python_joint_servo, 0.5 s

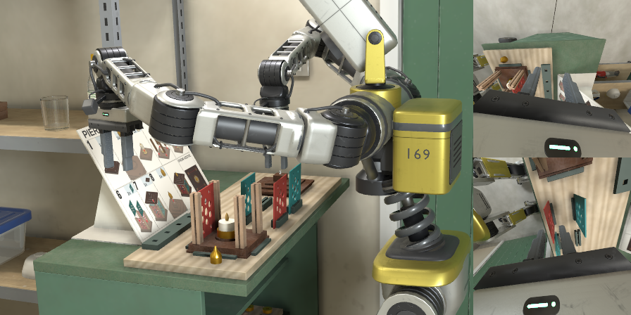R joints 121 31 -103 128 -66 77 -1, 293 -74 1017, 0 1 -100, 100 5 0, 28. L joints 104 38 -86 75 97 -105 116, 520 234 1075, 0 0 -100, 98 -22 0, 45. Torso joints 394. Base. Camera -365 1546 1440, 41 -88 -23, -91 -42 -4
right.servo_j([2.116, 0.537, -1.799, 2.228, -1.160, 1.343, -0.026])
right.gripper.move(0.028)
left.servo_j([1.810, 0.665, -1.499, 1.308, 1.697, -1.828, 2.017])
left.gripper.move(0.045)
torso.move(0.394)
base.move(0.000, 0.000, 0.000)

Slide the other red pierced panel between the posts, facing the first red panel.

right.servo_j([2.106, 0.544, -1.840, 2.256, -1.195, 1.311, -0.017])
left.servo_j([1.809, 0.666, -1.500, 1.309, 1.696, -1.826, 2.017])
